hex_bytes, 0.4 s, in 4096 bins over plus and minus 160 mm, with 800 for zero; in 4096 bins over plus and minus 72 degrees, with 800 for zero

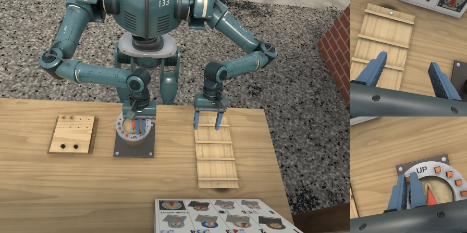R -46 741 371, 3 92 -38, -100 3 -1, 8. L 198 724 397, 1 85 -52, -100 -1 -4, 70. Base. Camera 913, 9 85 51, 99 -11 0

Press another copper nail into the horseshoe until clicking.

7C97FF87C800800800FFF8008008008008008005C3800800800
